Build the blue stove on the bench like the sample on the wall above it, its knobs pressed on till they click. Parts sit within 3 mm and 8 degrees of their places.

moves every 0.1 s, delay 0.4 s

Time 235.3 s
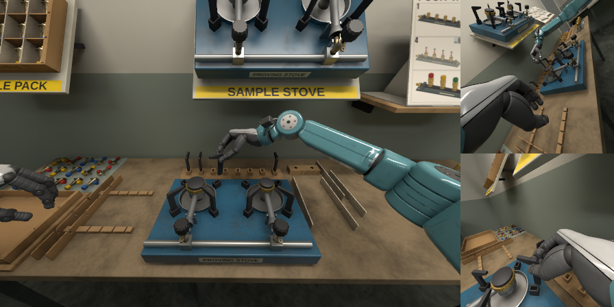C533 R496568349435564459443494582004t515536624i521555625m504556625e590550295 L408564298520597517429526435022t515472624i521435625m505435625e370549211 E500533

R500503500500499499500
hold
hold
hold
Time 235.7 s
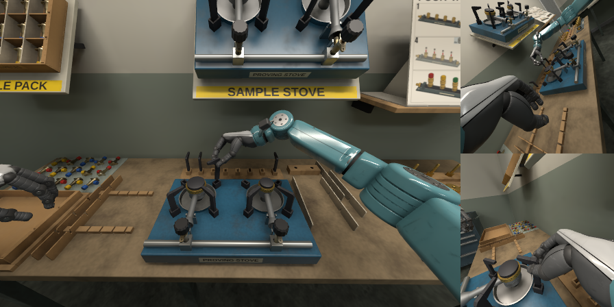C533 R494571347442565450431494572004t515536624i521555625m504556625e581553297 L408564298520597517429526435022t515472624i521435625m505435625e370549211 E500533

R499501500500500499500
R497501500500500497500
R496502500500500497500
R497502500501500497500
R498503500501499497500
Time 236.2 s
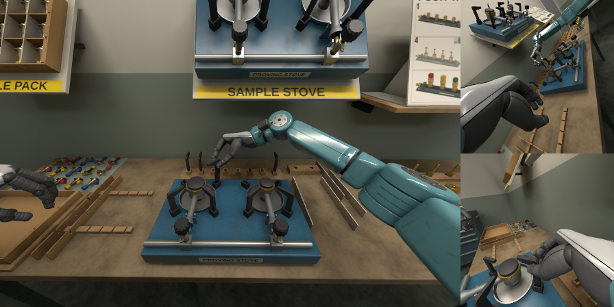C533 R494571347443565450431495572004t515536624i521555625m504556625e580553297 L408564298520597517429526435022t515472624i521435625m505435625e370549211 E500533

R498503499
R498505499500500499500
R500507500
R500505500
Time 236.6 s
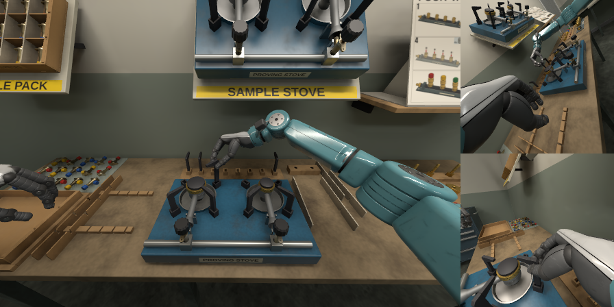C533 R493572347446568450431497572004t515536624i521555625m504556625e579552298 L408564298520597517429526435022t515472624i521435625m505435625e370549211 E500533

hold
R500500500
hold
hold
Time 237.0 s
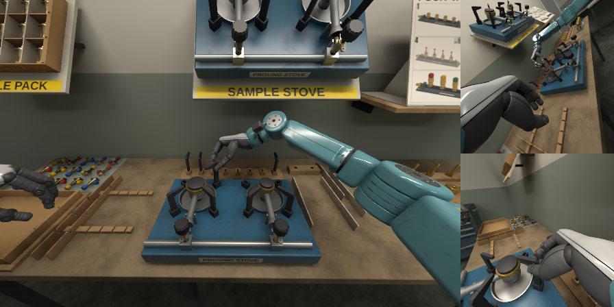C533 R492575347448569450430498571004t515536624i521555625m504556625e578552298 L408564298520597517429526435022t515472624i521435625m505435625e370549211 E500533

R500505500
R500510500
R500510500e500502499
R500507500
hold
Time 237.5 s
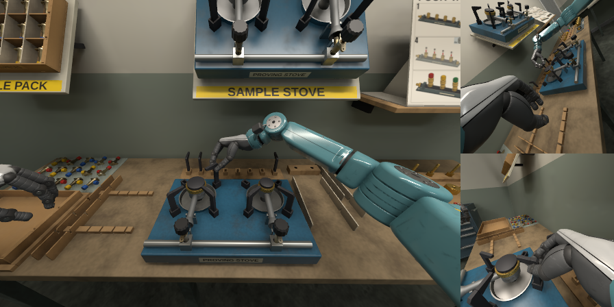C533 R492575347447569450430498572004t515536624i521555625m504556625e578553298 L408564298520597517429526435022t515472624i521435625m505435625e370549211 E500533

R500502500
Rt500508498
hold
Rt500506498i500495498m500498499
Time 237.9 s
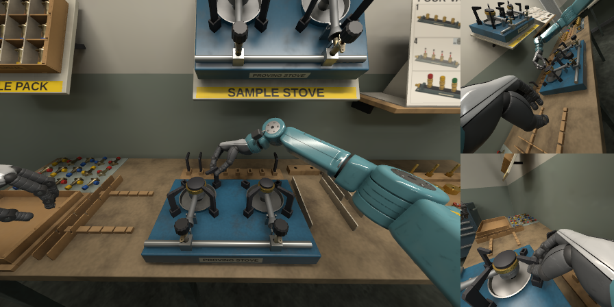C533 R492579347447569450430498572004t515536624i521555625m504556625e578554298 L408564298520597517429526435022t515472624i521435625m505435625e370549211 E500533

R500500500t500502500i500499500m500499500
R500498500t500499500i500501500m500501500
R500495500i500501500m500502500
R500490500t500498500i500502500m500502500
R500486500i500503500m500503500
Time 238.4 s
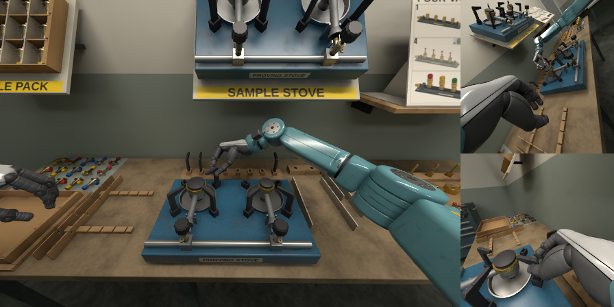C533 R492580347447569450430498572004t516536624i521555625m504555625e578554298 L408564298520597517429526435022t515472624i521435625m505435625e370549211 E500533

R500484500t500495500i500507500m500506500
R502486501500502501500t500492500i500510500m500509501
R504489503500506501500
R511494508501514501500m500505500
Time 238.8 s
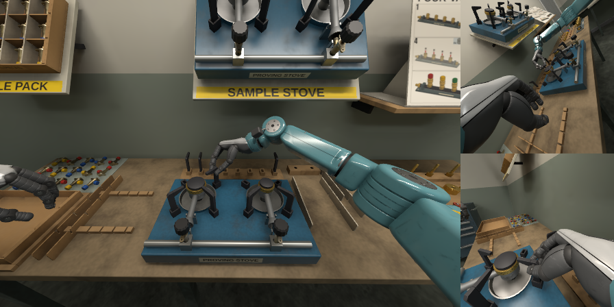C533 R492577347447569450430499572008t515534625i521557626m504557625e578553298 L408564298520597517429526435022t515472624i521435625m505435625e370549211 E500533

R517498511501521501500e536493491
R521501512501525500500
R521503513501526499500
R521503512500526499500
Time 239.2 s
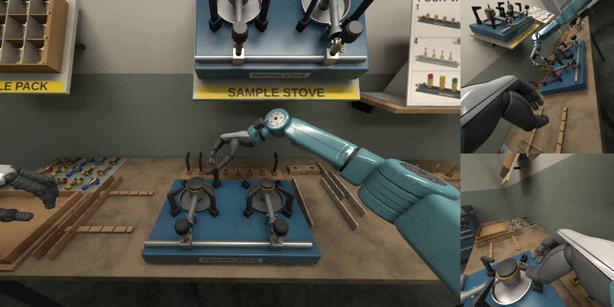C533 R493571348445569453433498574023t515527625i521566626m504566626e580551298 L408564298520597517429526435022t515472624i521435625m505435625e370549211 E500533

R521504511500526499500
R521505511500526499500
R521505510499526499500
R522504510499527499500
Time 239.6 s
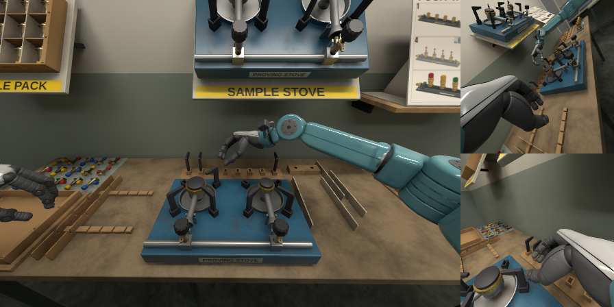C533 R500571354432570476463496593027t515526625i521567626m504568625e595545293 L408564298520597517429526435022t515472624i521435625m505435625e370549211 E500533

R523503510500527499500
R523503509500527499500
R523502508499527499500e496499502
R523501507499526499500
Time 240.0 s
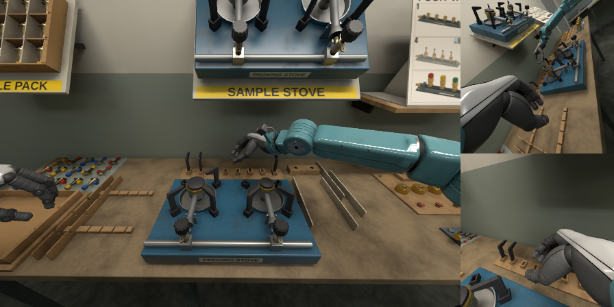C533 R510574360429571502500497600027t515526625i521567626m504568625e601537290 L408564298520597517429526435022t515472624i521435625m505435625e370549211 E500533

R523501507499526498500
R524502507498526499500
R523501507498526499500
R522501508498526499500e483496508
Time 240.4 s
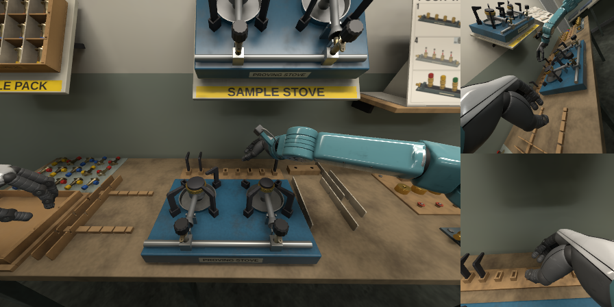C533 R520575364437572529539497592027t515526625i521567626m504568625e602538289 L408564298520597517429526435022t515472624i521435625m505435625e370549211 E500533

R521502509498526499500e480495509
R521501509499527499500e478498509
R521502510499527499500e476500509
R521503510498526500500
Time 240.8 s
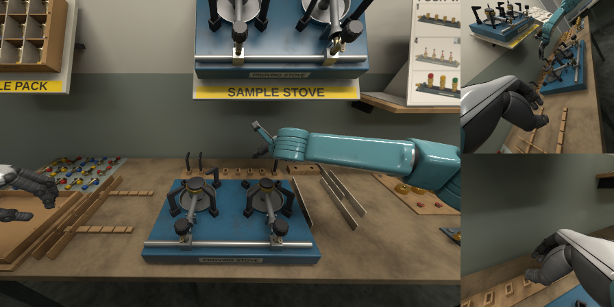C533 R530575368451573547568498573027t515526625i521567626m504568625e598538291 L408564298520597517429526435022t515472624i521435625m505435625e370549211 E500533

R520506510498525500500
R517508509499521500500
R512509507499516500500
R508509504500510500500
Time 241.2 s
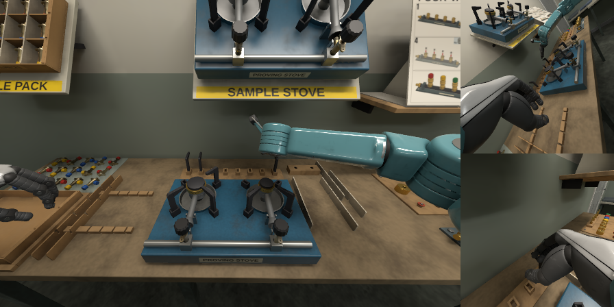C533 R541576373477575562593499537027t515526625i521567626m504568625e589537295 L408564298520597517429526435022t515472624i521435625m505435625e370549211 E500533

R504509503500505499500
R502506502500502499500
R500503500500501500500
hold
